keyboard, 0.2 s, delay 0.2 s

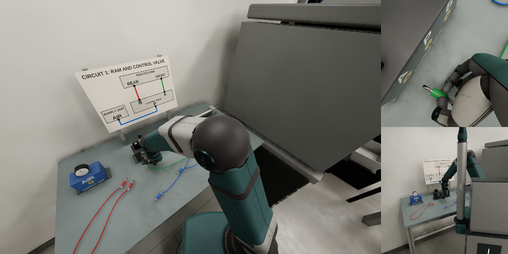R -231 618 354, -66 74 -16, 63 65 43, 1, tips 18 36 107, 19 58 108, 6 45 63. Base. Camera 658, 0 69 72, 100 0 0

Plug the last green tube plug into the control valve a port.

> a5 r1 w5 e1 x1
